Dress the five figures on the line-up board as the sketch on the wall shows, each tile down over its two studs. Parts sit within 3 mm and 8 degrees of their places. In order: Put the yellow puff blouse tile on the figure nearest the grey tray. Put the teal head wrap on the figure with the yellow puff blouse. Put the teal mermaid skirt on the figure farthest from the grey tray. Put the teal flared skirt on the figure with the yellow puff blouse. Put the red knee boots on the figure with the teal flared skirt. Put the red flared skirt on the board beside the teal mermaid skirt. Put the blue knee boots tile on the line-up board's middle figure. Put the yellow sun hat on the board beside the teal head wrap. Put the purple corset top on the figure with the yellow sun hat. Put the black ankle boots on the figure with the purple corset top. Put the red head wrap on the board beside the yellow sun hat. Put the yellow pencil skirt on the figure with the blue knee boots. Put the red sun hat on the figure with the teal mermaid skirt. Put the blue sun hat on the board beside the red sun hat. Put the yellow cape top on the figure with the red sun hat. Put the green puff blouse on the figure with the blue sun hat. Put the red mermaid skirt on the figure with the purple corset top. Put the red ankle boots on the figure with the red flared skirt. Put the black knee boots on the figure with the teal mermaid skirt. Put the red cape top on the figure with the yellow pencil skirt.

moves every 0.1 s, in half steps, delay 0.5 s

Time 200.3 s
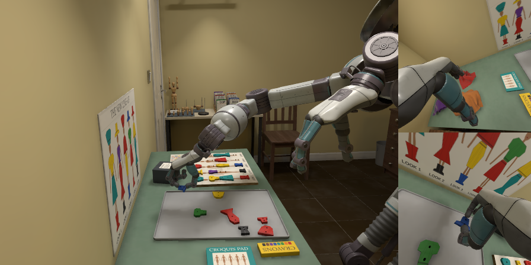C515 R479639541496600500402496519013t524534633i526581635m509555578e573566627 L568562411497600499593503536119t522514652i530370654m506370654e677532343

R523502617499494498500e567482569
R518498617499494498500e568480565
R518500617500494500500e568482561
R518500617500494500500e566482555
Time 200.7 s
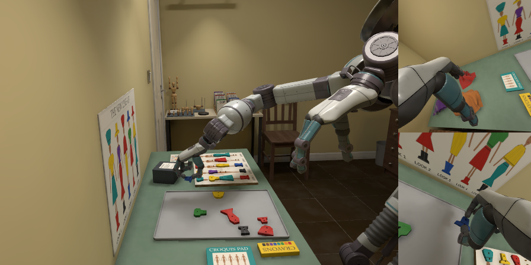C515 R484639564497600500401497515013t524534633i526581635m509555578e585562645 L568561411497600499593503536119t522514652i530370654m506370654e677532343

R516500617e564480549
R515500618499496498500e562480544
R513500619500494500500e558480539
R511500619500494500500
